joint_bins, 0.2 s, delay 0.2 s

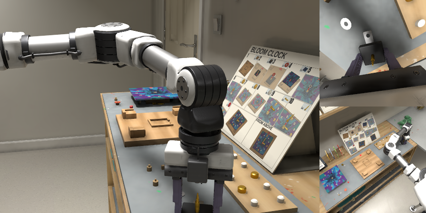R joints -9 95 98 84 85 83 34, 731 -310 851, 0 0 -100, 95 -31 0, 55. Torso joints 612. Base. Camera 589 -798 1182, 15 95 -27, 99 -15 0

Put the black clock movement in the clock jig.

128 131 126 128 126 131 128 105 128 128 128 128
